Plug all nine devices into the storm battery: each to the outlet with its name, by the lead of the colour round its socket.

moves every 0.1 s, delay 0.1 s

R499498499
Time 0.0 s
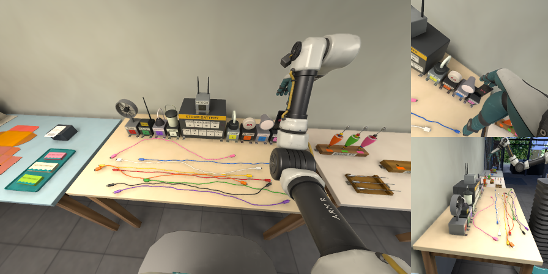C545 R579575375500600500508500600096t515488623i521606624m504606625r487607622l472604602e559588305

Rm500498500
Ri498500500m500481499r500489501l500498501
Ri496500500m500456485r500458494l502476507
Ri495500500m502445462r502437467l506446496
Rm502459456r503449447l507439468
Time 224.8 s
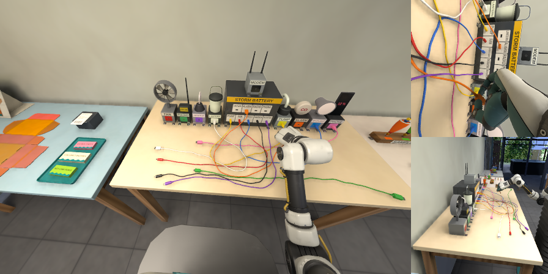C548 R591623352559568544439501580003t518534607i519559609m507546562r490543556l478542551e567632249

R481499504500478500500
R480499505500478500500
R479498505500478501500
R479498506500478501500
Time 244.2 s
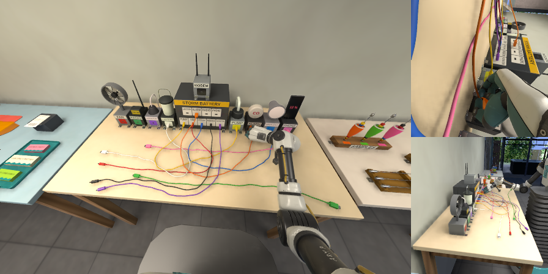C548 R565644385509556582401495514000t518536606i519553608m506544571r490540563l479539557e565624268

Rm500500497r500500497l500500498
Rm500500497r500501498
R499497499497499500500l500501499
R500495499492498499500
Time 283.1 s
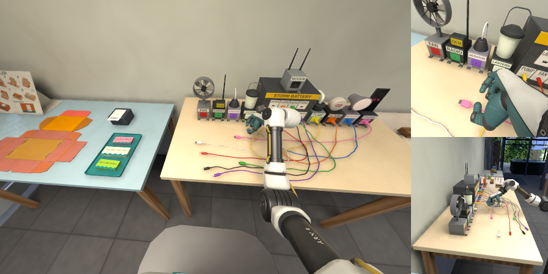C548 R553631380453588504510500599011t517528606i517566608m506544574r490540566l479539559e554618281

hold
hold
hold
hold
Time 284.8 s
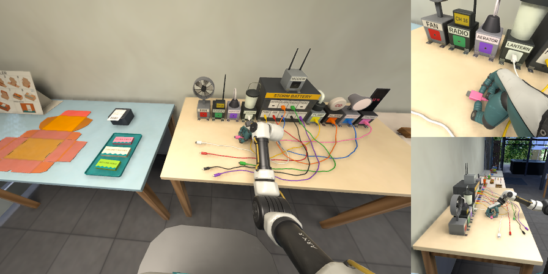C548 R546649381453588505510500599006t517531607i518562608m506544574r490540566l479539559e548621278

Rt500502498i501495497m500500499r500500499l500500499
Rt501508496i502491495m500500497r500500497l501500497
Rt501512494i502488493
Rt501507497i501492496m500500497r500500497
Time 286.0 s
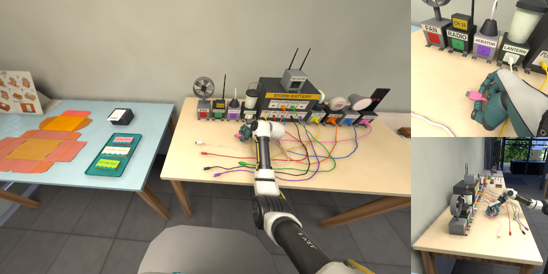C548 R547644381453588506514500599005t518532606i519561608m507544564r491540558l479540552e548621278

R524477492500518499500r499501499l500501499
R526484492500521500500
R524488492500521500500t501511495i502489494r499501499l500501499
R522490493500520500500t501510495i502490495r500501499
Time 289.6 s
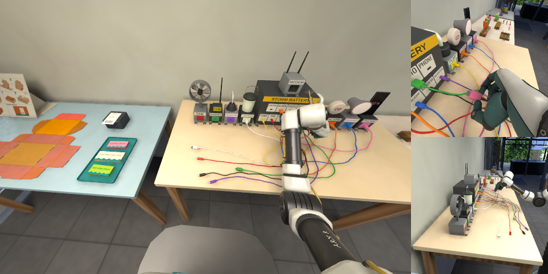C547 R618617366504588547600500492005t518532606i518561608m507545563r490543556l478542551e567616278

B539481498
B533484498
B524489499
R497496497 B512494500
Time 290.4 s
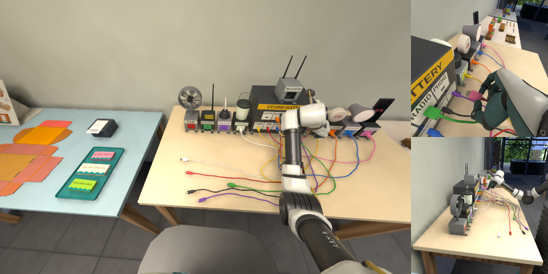C548 R617617365504588547600500492005t518532606i518561608m507545563r490543556l478542551e567616279

hold
hold
hold
hold
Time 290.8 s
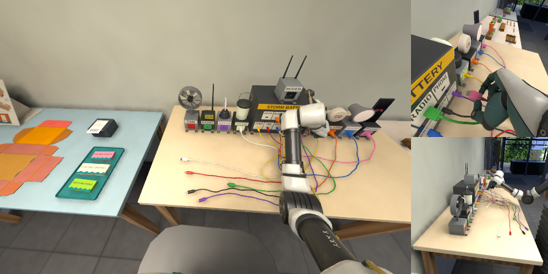C548 R617618366504588546600500492005t518532606i518561608m507545563r490543556l478542551e567616279

hold
hold
R499499502
R499504515500499499500
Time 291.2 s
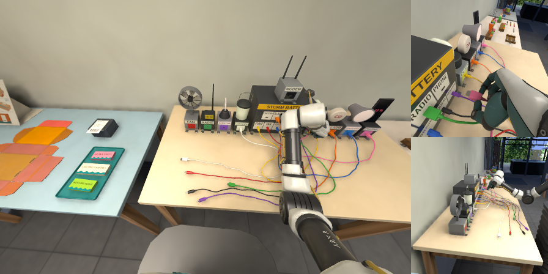C548 R618617366504588547600500492005t518532606i518561608m507545563r490543556l478542551e567616279

R498508529500498497500
R498507534500497497500
R499503528t500512495i503487493
R500499516t500514493i503485491
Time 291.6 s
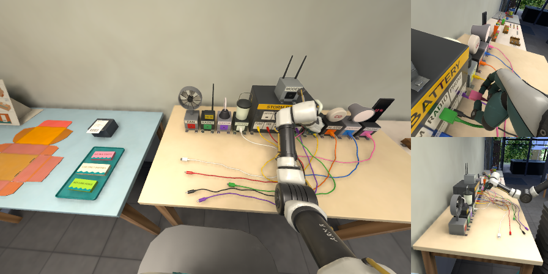C548 R617621376505589546600497495005t518532606i518561608m507545563r490543556l478542551e564612284

Rt500513494i502486492
Rt500509496i499490494
hold
hold
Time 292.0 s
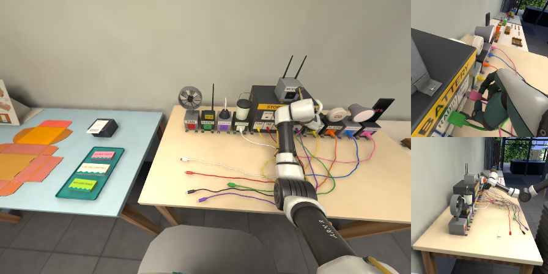C548 R618621379505588546600497495005t517532607i518561608m507545563r490543556l478542551e564609287

Ri502489494
hold
R499498501500501500500
R500498503499502500500
R500498504499502500500
R499498504
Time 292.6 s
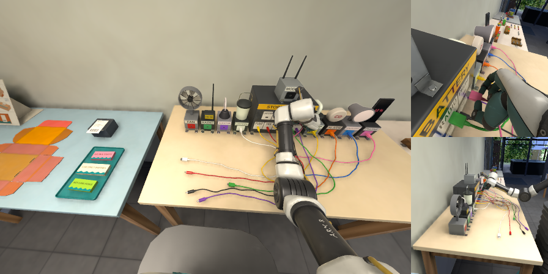C548 R618621379505589546600497494006t517532607i518561608m507545563r490543556l478542551e563609288

R499498503
R499497503
R499497502
R498498502t501510495
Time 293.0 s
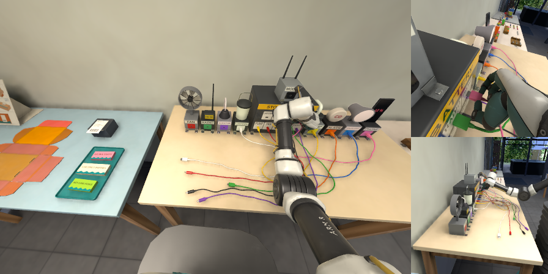C548 R618621381506589545600497493006t517532607i518561608m507545563r490543556l478542551e563607289

R498498502t502512494i503487493
Rt502514493i503485491
Rt502516491i503483489
Rt502518490i501482488
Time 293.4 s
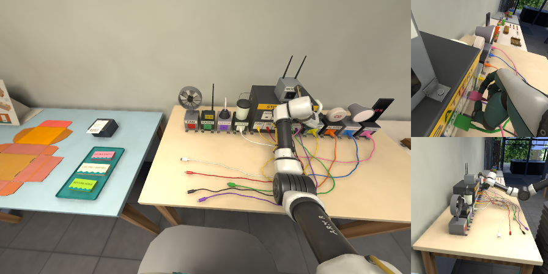C548 R618621382506589545600497493005t517532606i520560609m507545563r490543556l478542551e563606290

Rt503520489i501480486
R498498501500500500500
R498498502
R498498503
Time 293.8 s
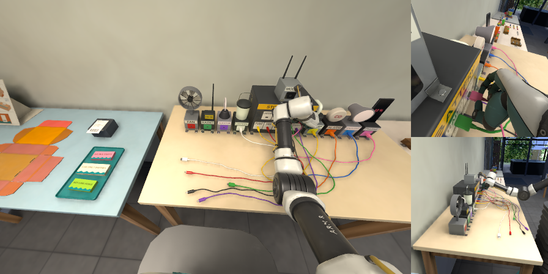C548 R618621382506589545600497493005t516532607i518561609m507545563r490543556l478542551e563606290

R498498504
R498498505
R497498506
R497498506
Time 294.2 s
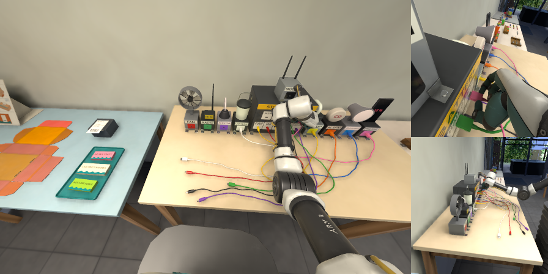C547 R618621383506589545600497492005t516532607i518561608m507545563r490543556l478542551e562605292

hold
hold
hold
hold
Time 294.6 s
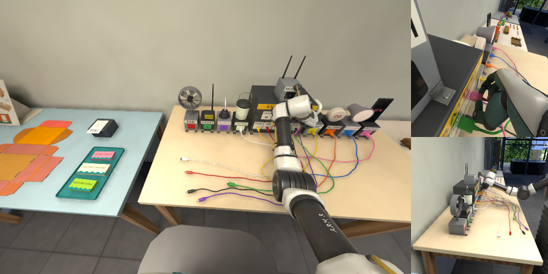C547 R618621384506589545600497493005t516532607i518561609m507545563r490543556l478542551e562605292

R496498505
R495498506
R495498507
R495499507
hold
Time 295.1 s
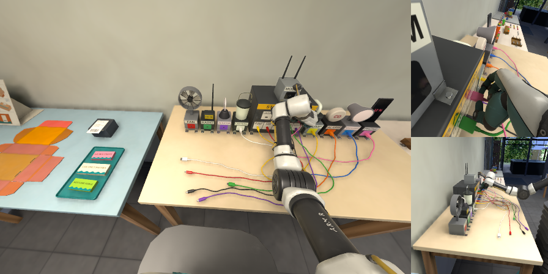C547 R618620384506589545600497492005t515532607i518561609m507545563r490543556l478542551e562604293

Rt507520488
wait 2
R498499504t505520488
R500500503t504516491i504484490
Rt501506497i501494497
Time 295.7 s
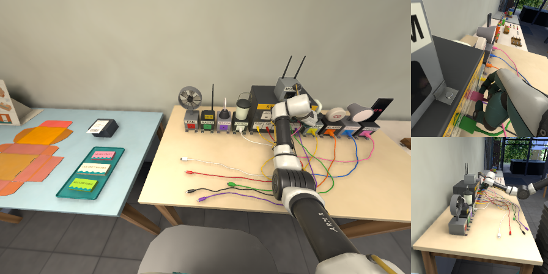C547 R618620385506589545600497492005t515532607i518561609m507545563r490543556l478542551e562604293

R500500503t500499500i500501500
Rt500496501i500503500
Rt501494501i500505500
hold
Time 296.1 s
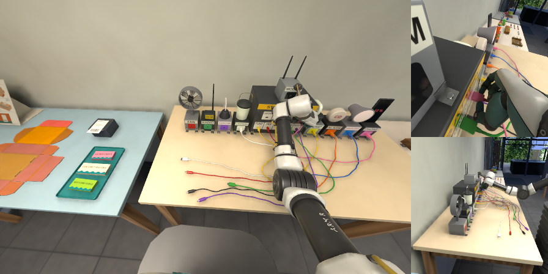C547 R619620384506589546600497493007t513531606i518562609m507545563r490543556l478542551e563604293

hold
Rt503497500
Rt503497500i499500500
hold
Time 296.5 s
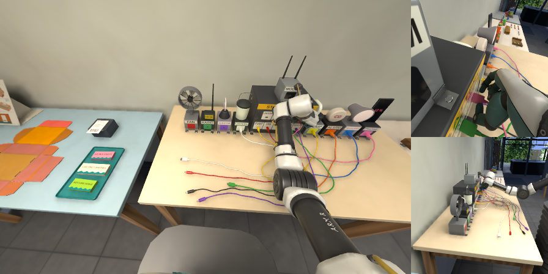C548 R619620384506589546600497493012t513528606i518566609m507545563r490543556l478542551e563604293

R496499500t504497501
R496498498t504497501
R496495496t504496501
R496488490
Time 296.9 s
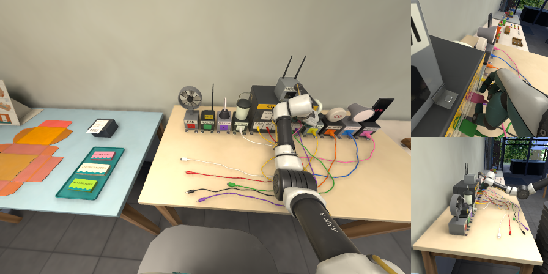C548 R618620384506589546600497493012t514528606i517566609m507545563r490543556l478542551e562604292

R496480484
R495475478
R497478477t500501500i500501500m500499503r500498502l500499501
R499485484t499503499i500500499m500499507r500499504l500499503
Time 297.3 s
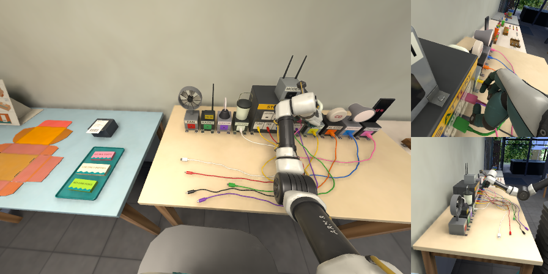C548 R618615379506589546600497493016t517524607i517566609m507545563r490543556l478542551e563607289

Rt500503499m500498507r500497505l501498506
Rt500502500m500500506r500499506l500500504
Rm500500505r500500504l500500502
R498498499r500501503l500500502
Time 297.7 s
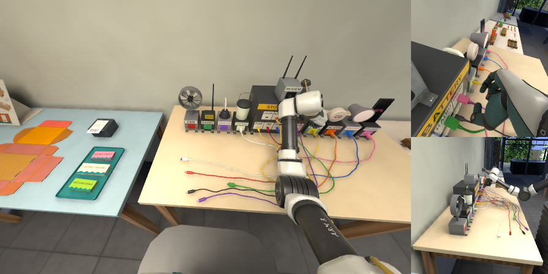C548 R618612375506589545600497493012t517527606i517566608m507543570r490540561l478540556e564608288

R497494492500498500500r500500502
R495488480500495500500r500500502
R489487474500490500500l500500502
R480493476500485500500r500500501
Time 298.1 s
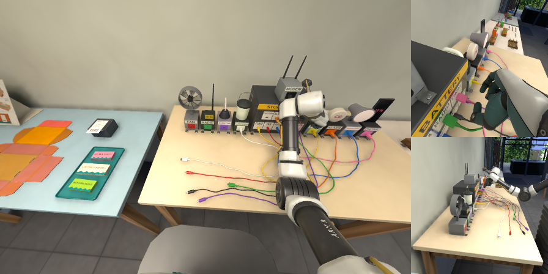C548 R617610373505589545600497495011t517528607i517566608m507543574r490541565l478540558e565609286

R474501484500481501500
R472504489500479501500l501499501
R474505492500479501500
R476505493500479500500
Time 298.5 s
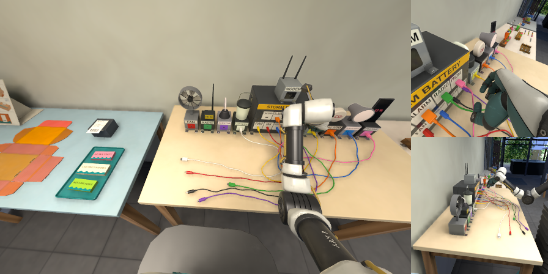C548 R608610366494589546598498518011t517528607i517566608m507543574r490541566l478539559e567617278

R478504493500479500500
R478503493500479500500
R479503493500479501500
R479504494500479501500
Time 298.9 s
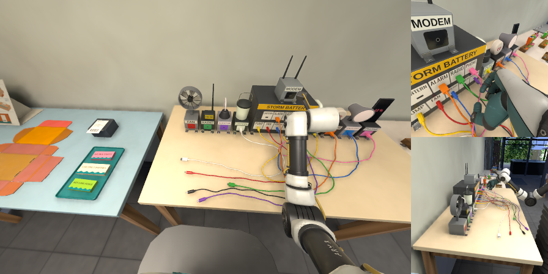C548 R599612363482589542590498544011t517528607i517566608m507543574r490540566l479539560e569621271

R479504494500479501500
R479504494500479501500
R479504494500479501500
R480503494500479500500
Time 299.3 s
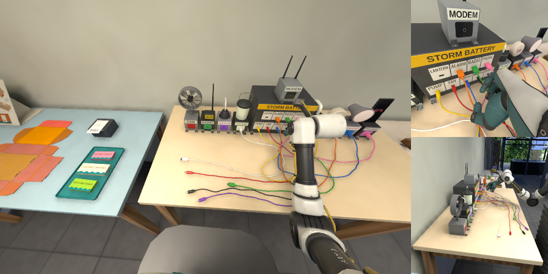C548 R591615361470589535574499567011t517528607i517566608m507543574r490540566l479539560e574622265

R479503494500479500500
R479504494500479501500
R477504494500479501500
R477505494500480501500
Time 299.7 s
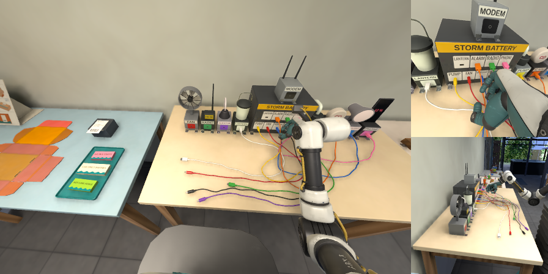C548 R583617359461589525552499585011t517528607i517566608m507543574r490540566l479539560e578622261

R475504494500480500500
R473505494500479500500
R470505493500479500500
R468507492500480501500
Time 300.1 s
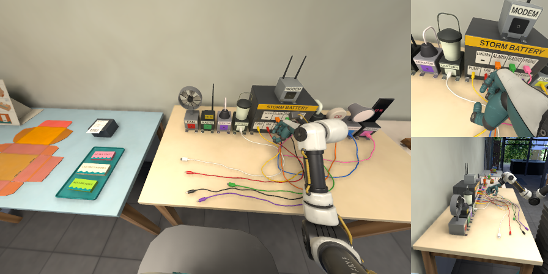C548 R574619356456589513527499596011t517528607i517566608m507543574r490540566l479539560e579622260

R473505492500485501500
R484502495
hold
R499499499
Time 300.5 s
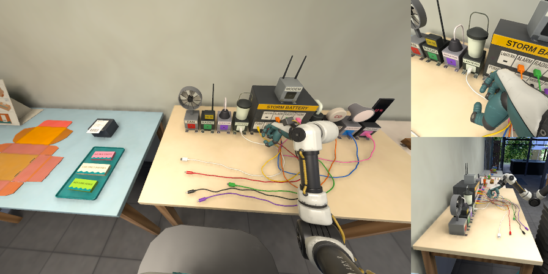C548 R564622354453588504507500600011t517528607i517566608m507543574r490540566l479539560e576624261

hold
hold
hold
B500502500
B498509500
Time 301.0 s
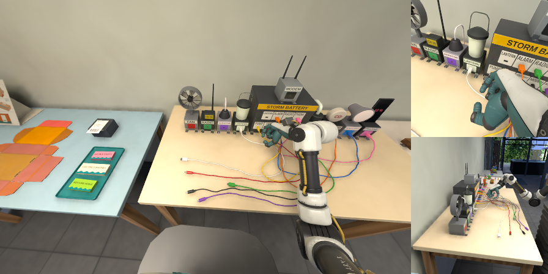C548 R564622354453588504507500600011t517528607i517566608m507543574r490540566l479539560e576624261

B497518500
B495529500
R495496499500500499500 B493538500
B491547500
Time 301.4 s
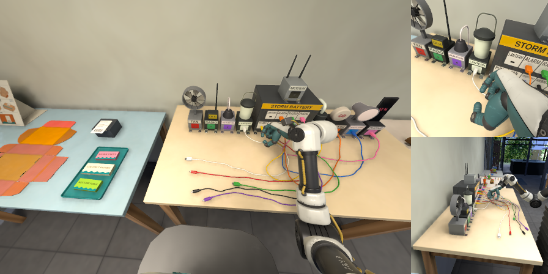C548 R563622354453588504507500600011t517528607i517566608m507543574r490540566l479539560e576624261

B490553500
B489558500
B488562500
B488563500
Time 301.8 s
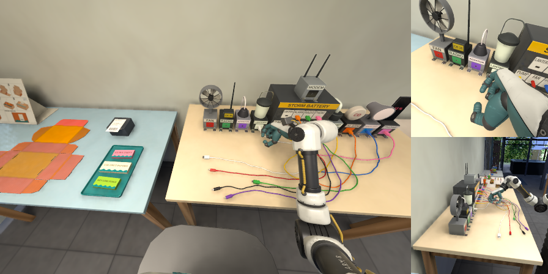C548 R563622354453588504507500600011t517528607i517566608m507543574r490540566l479539560e578624261

R499499499 B489564500
B489564500
B489561500
B489557500
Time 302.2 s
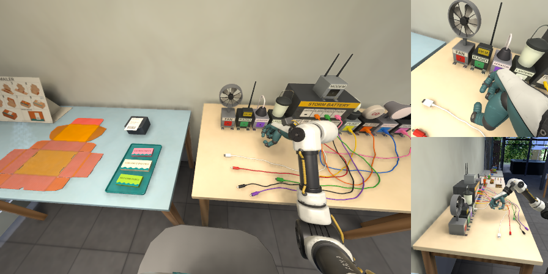C548 R564622354453588504507500600011t517528607i517566608m507543574r490540566l479539560e580624261

B490551500
B492544500
B494535500
B495526500
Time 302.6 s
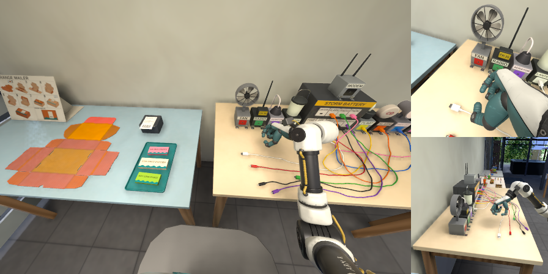C547 R565622354454588504508500600011t517528607i517566608m507543574r490540566l479539560e580624261

B497516500
hold
hold
hold
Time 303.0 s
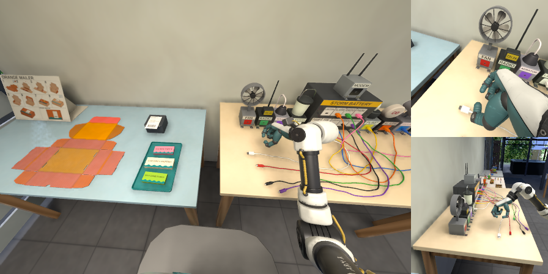C548 R565622354454588504508500600011t517528607i517566608m507543574r490540566l479539560e578624261

hold
hold
hold
hold
